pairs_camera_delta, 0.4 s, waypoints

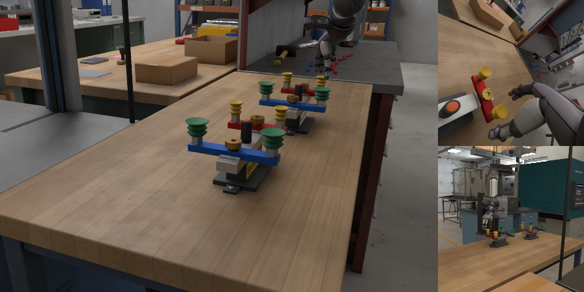R 265 -191 1020, -2 93 37, -1 -37 93, 68, tips 13 -1 105, 20 80 106, 6 80 106, -8 33 56. Base. Camera 1204, 2 -93 -37

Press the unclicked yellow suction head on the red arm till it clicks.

position x=+17 y=-47 z=-46 rotation rx=-0.1 ry=-0.1 rz=+0.0 grip=+11 thumb thumb_x=+0 thumb_y=-6 thumb_z=+0 index index_x=+0 index_y=+5 index_z=+0 middle middle_x=+0 middle_y=+6 middle_z=+0 ring ring_x=+0 ring_y=+0 ring_z=-1 | base forward=+0 left=+0 turn_left=+0.0
